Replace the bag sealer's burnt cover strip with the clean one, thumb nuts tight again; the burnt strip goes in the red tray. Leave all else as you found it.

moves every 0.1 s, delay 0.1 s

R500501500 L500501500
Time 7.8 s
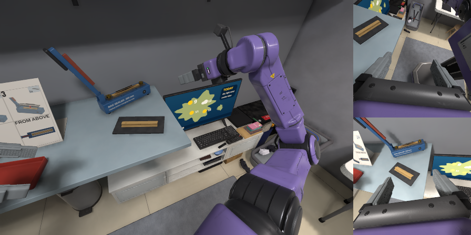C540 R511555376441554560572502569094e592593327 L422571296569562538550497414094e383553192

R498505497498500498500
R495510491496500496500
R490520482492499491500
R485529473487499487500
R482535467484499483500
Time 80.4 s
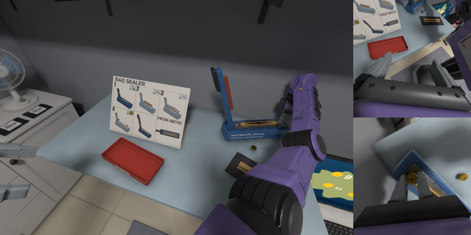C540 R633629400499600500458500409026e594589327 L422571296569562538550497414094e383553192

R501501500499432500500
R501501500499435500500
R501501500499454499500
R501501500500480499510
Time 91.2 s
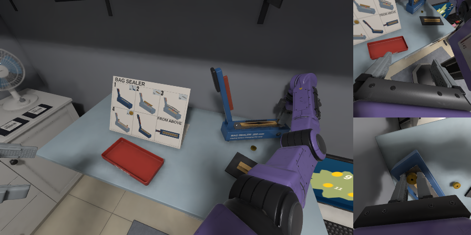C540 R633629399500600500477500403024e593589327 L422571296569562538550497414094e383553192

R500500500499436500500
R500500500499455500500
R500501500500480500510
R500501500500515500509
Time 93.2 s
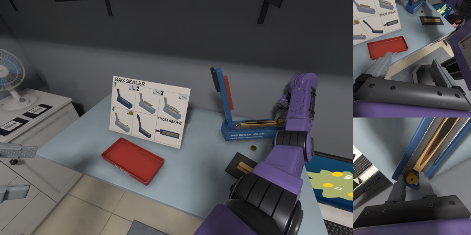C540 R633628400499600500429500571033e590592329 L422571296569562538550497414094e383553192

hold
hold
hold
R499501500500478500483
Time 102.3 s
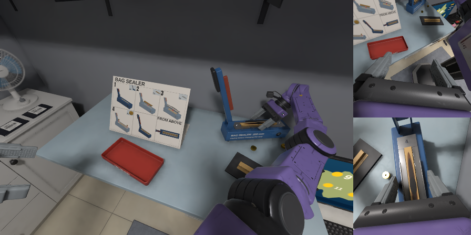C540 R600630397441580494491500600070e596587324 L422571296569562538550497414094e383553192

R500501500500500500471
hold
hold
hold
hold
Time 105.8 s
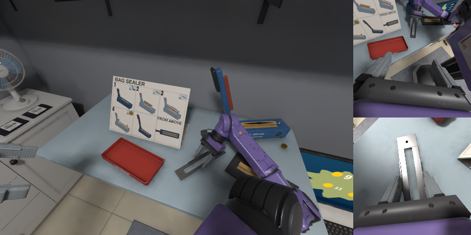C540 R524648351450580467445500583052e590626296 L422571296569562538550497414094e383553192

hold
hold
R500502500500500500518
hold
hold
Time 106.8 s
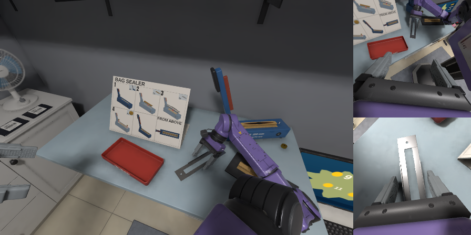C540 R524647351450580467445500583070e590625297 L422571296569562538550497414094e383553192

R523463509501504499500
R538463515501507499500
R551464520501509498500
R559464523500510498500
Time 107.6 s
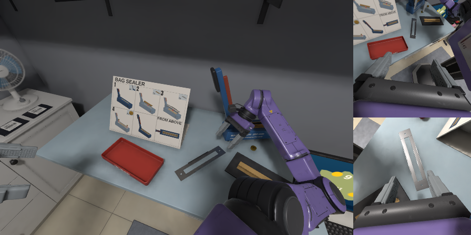C540 R552622362448582477459500591070e600610300 L422571296569562538550497414094e383553192

R565494541501512497491
R564503545501513497500
R562511546501513497491
R558517546501512496500
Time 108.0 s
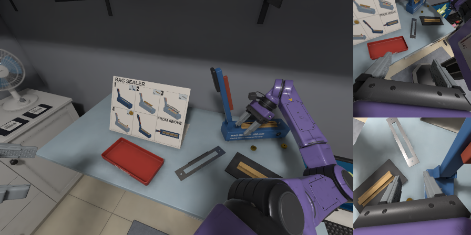C540 R574618376447584486473500596053e604599304 L422571296569562538550497414094e383553192

R552520543501511496492
R544519537501509496500
R535516529501507497500
R525511520501505498500
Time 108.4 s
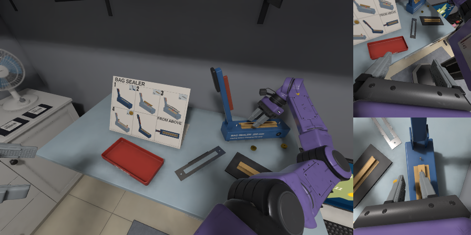C540 R592623391448585493486500599036e601593315 L422571296569562538551497414094e383553192

R516508513501504498500
hold
hold
hold
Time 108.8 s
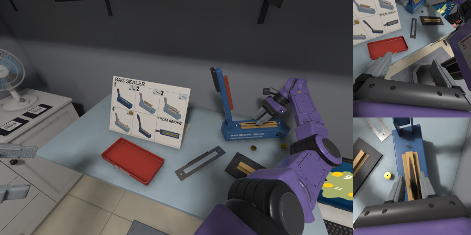C540 R598626396449586496491500600036e598589320 L422571296569562538551497414094e383553192

hold
R501502500
R501504500
R501506500
R501507500
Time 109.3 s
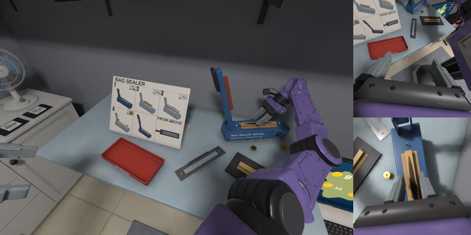C540 R599626397450586496491499600036e598590320 L422571296569562538550497414094e383553192

R501508500
R501508500
R500507500
R500507500
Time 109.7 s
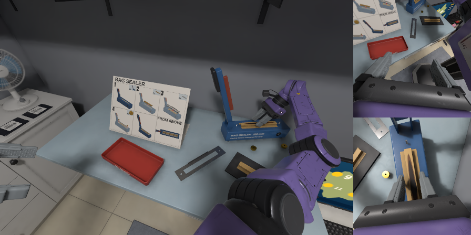C540 R599629397450586496491499600036e598590320 L422571296569562538550497414094e383553192

R500506500
hold
hold
hold
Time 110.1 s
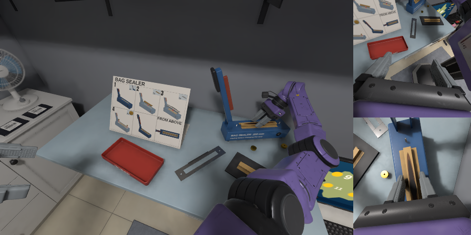C540 R599630397450586496491499600036e598591320 L422571296569562538550497414094e383553192

R500501500499500500473
hold
hold
hold
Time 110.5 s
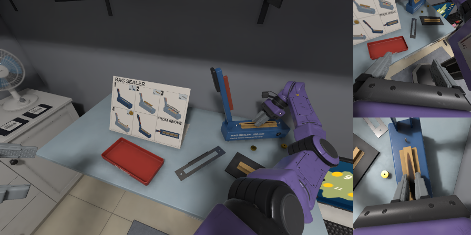C540 R599630397450586496491500600018e597591321 L422571296569562538550497414094e383553192

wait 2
R500491500
R499480498
R495471492501499499500
R489472482501498499500
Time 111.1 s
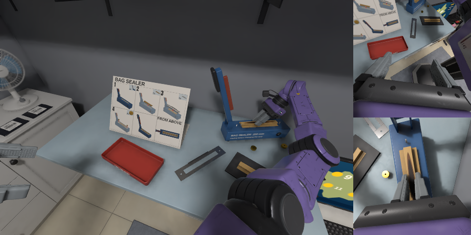C540 R599628397450586496491500600018e598590321 L422571296569562538550497414094e383553192

R481481467502496499500
R473490453502495499500
R463497444503494498500
R454498441503495497500
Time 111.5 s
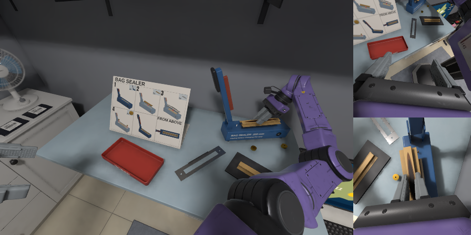C540 R594620388452588496488498599018e603594310 L422571296569562538550497414094e383553192

R445496445502496497500
R438494452502498497500
R431491463502500497500
R427490474502503496500
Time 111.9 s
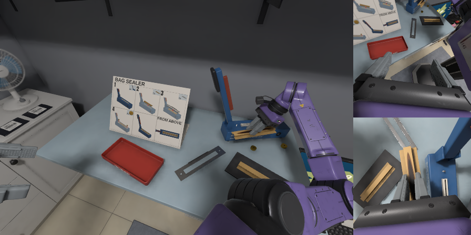C540 R577618369456590498483494598018e604605294 L422571296569562538550497414094e383553193

R424489485501505496500
R422490492501507497500e486512529
R420492499502508497500e486505537
R419494502502510498500e483502543
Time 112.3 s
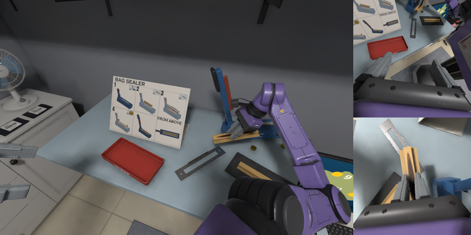C540 R552614362462592502488493599018e600612297 L422571296569562538550497414094e383553193

R419499505502510499500e477503547
R420504505502511501500
R420511504502510502500
R422516501502510504500
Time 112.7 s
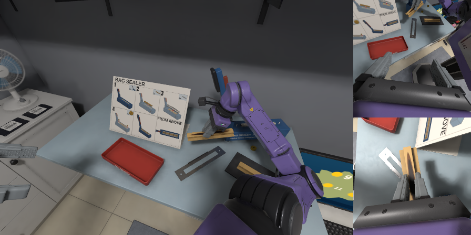C540 R525614363465593508499492600018e593613312 L422571296569562538550497414094e383553192

R431520498503509504500e482496528
R440521496503508505500e505463525
R445522494502508506500e519428527
R439525491500510507500e510401537
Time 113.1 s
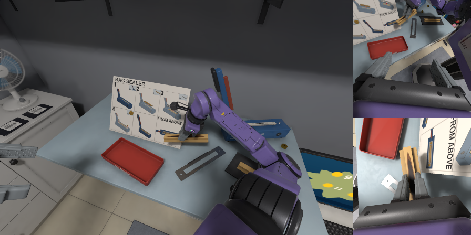C540 R501619362465592515511489599018e587611323 L422571296569562538551497414094e383553192

R431527488498511509500
R425528487497513508500e454398549
R422526487497514509500e434419544
R422522487496515508500e421444538
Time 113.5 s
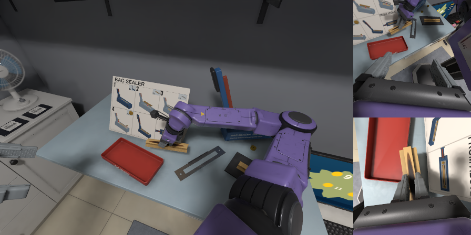C540 R479628360461590520525490596018e583575337 L422571296569562538550497414094e383553192

R426517488496514508500e419463528
R435513491496513507500e428476519
R447510494497511506500e441485511
R461507496498509504500
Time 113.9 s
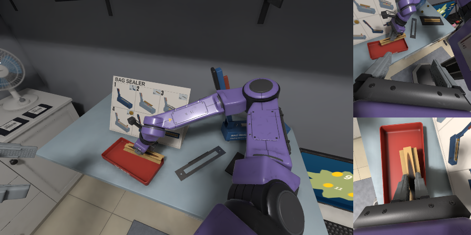C540 R454634356458588523541497591018e556559349 L422571296569562538550497414094e383553192

R474505498499506503500
R486502499
hold
hold
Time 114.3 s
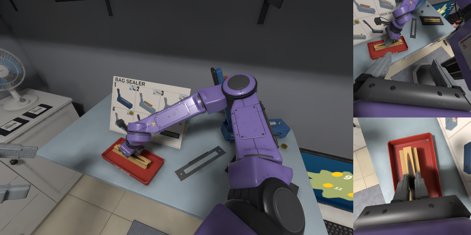C540 R443636354456587525549500587018e544557350 L422571296569562538550497414094e383553192

R500501500
hold
R500502501
R499506505
R499512509
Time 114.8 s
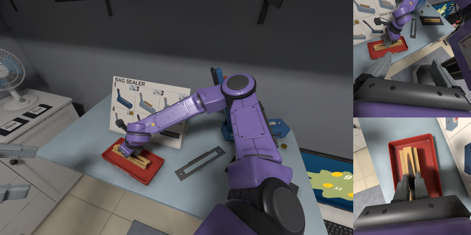C540 R443636355456586525549500587018e544557350 L422571296569562538550497414094e383553192

R499520508
R500524504
R500523501
R500517500
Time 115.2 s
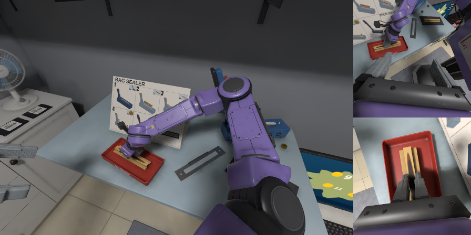C540 R442642357456586525549500587018e542559351 L422571296569562538550497414094e383553192

R500510500
hold
hold
hold
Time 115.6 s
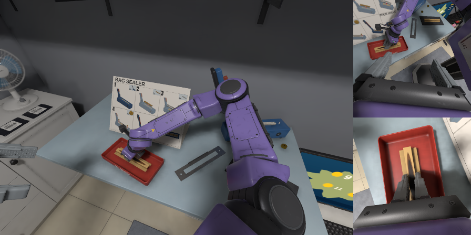C540 R442646357456586525549500587018e541561351 L422571296569562538550497414094e383553192

hold
R500503500
R500506500e497496499
R500508500e496496499
R500508500e496495499
R500507500e498499500
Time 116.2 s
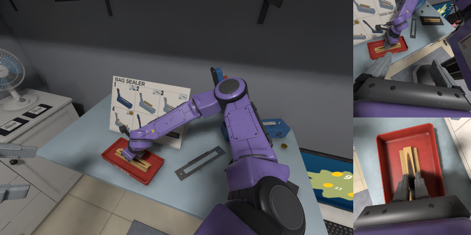C540 R442647357456586525549500587018e540561351 L422571296569562538550497414094e383553192

R500507499e497498500
R500501500e503500500
Re504501500
R500501500
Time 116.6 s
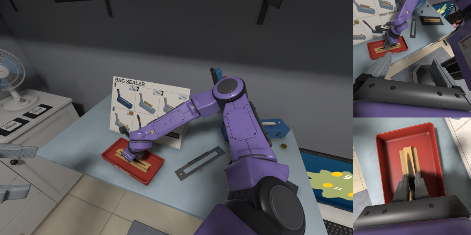C540 R442647357456586525549500587018e539560351 L422571296569562538550497414094e383553193

hold
hold
hold
R500501500500500500518
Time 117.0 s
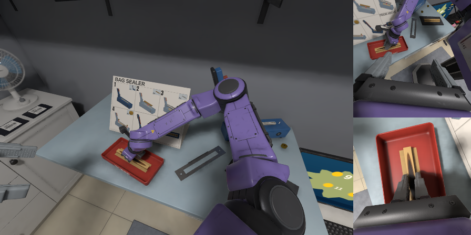C540 R442647357456586525549500587018e540561351 L422571296569562538550497414094e383553193

hold
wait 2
R500498500
R500488500
R501477500
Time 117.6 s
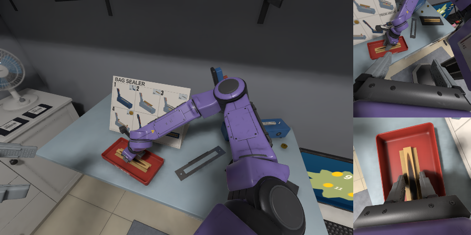C540 R442647357456586525549500587036e540560351 L422571296569562538550497414094e383553192

R503466499
R508463499499499501500
R520469499497497502500
R536479499495494503500
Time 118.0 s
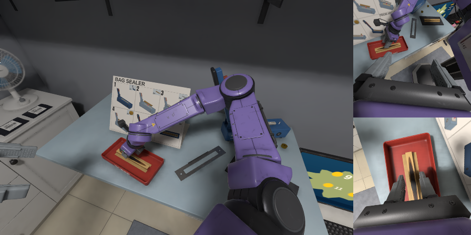C540 R443637357456586525549500587036e545557350 L422571296569562538550497414094e383553192

R554489499493491504500
R567495498492490505500
R575499496492490505500
R578501494493491504500
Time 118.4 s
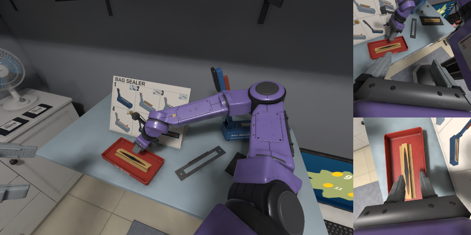C540 R459631357450586515541508591036e568563346 L422571296569562538550497414094e383553192

R579503493495492502500e571579434
R579506493496494500500e556571426
R580509493e543555421
R581509493499499498500e530551417
